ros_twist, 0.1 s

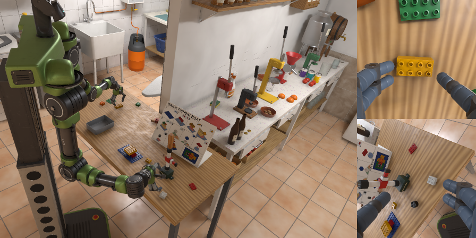R 459 -325 245, 58 31 -75, -33 -76 -56, 76, tips 0 -47 145, 12 46 147, -12 46 147. L 439 705 52, 5 7 -100, 92 39 7, 61, tips 0 38 145, 12 -40 146, -12 -41 146. Base. Camera 121 -1158 1259, 35 74 -58, 93 -35 12

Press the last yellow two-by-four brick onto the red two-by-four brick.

right_twist: {linear: {x: 0.000, y: 0.004, z: 0.001}, angular: {x: 0.00, y: 0.00, z: 0.00}}
right_gripper: {position: 0.076}
right_thumb: {thumb_x: 0.000, thumb_y: 0.000, thumb_z: 0.000}
right_index: {index_x: 0.000, index_y: 0.000, index_z: 0.000}
right_middle: {middle_x: 0.000, middle_y: 0.000, middle_z: 0.000}
left_twist: {linear: {x: 0.002, y: 0.005, z: -0.070}, angular: {x: -0.05, y: 0.00, z: 0.03}}
left_gripper: {position: 0.076}
left_thumb: {thumb_x: 0.000, thumb_y: 0.000, thumb_z: 0.000}
left_index: {index_x: 0.000, index_y: 0.000, index_z: 0.000}
left_middle: {middle_x: 0.000, middle_y: 0.000, middle_z: 0.000}
cmd_vel: {linear: {x: 0.000, y: 0.000}, angular: {z: 0.00}}
